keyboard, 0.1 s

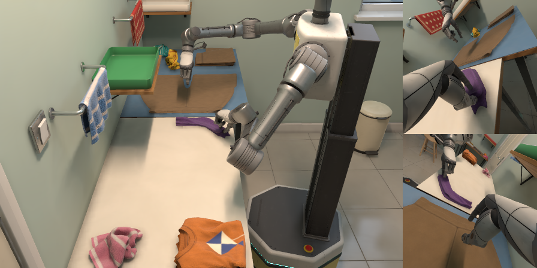R -73 840 1736, -1 100 0, -17 -1 -99, 22, tips 14 24 134, 16 78 136, 7 47 80, -11 43 72. L 100 950 1426, -16 97 21, 58 26 -78, 8, tips 16 -33 134, 17 -68 135, 7 -47 77, -11 -43 71. Base. Camera 984, 0 57 82, 100 1 0

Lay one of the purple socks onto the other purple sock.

R> x1 L> z7 thumb 0 3 0 index 0 -3 0 middle 0 0 2
